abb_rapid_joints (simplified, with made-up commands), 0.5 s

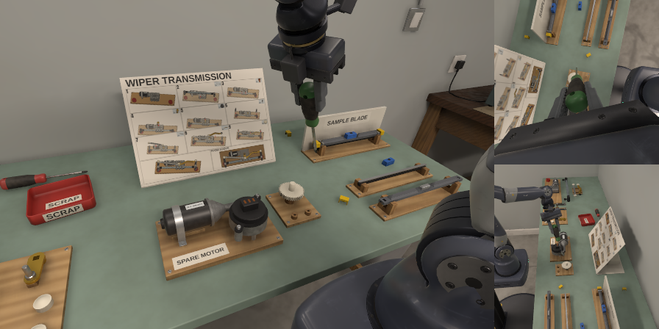R joints -26 1 100 -27 80 -86, 377 41 1176, 20 -40 -89, -90 -44 0, 32. Torso joints 550. Base. Camera -22 348 1359, 75 -35 -56, -40 -92 4
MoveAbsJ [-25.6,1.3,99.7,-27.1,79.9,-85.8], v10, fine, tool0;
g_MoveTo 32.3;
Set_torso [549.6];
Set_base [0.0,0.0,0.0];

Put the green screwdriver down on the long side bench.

MoveAbsJ [-13.0,12.2,100.0,-43.6,73.5,-75.1], v300, fine, tool0;
g_MoveTo 23.7;
